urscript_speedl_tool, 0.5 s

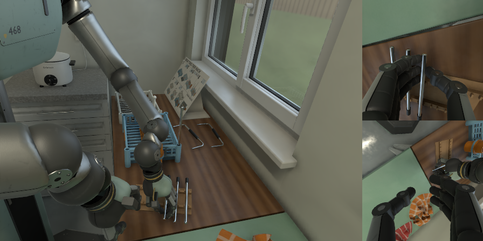R -93 452 360, 16 88 45, 12 -47 88, 25, tips 0 -23 145, 23 21 146, 0 20 146, -23 21 146. L -5 652 548, 26 97 -2, -96 26 4, 4, tips 0 13 145, 23 -10 146, 0 -9 147, -23 -9 147. Base. Camera 689, 4 49 87, 100 -8 0

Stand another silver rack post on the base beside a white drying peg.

speedl(in_tool([0.000, 0.000, 0.000, 0.00, 0.00, 0.00]), a=5) # right
rq_move(202) # right
set_thumb([0.000, 0.000, 0.000]) # right
set_index([0.000, 0.000, 0.000]) # right
set_middle([0.000, 0.000, 0.000]) # right
set_ring([0.000, 0.000, 0.000]) # right
speedl(in_tool([-0.049, -0.045, -0.185, 0.11, 0.28, -0.10]), a=5) # left
rq_move(255) # left
set_thumb([0.000, 0.000, 0.000]) # left
set_index([0.000, 0.000, 0.000]) # left
set_middle([0.000, 0.000, 0.000]) # left
set_ring([0.000, 0.000, 0.000]) # left
set_base([0.000, 0.000, 0.000])
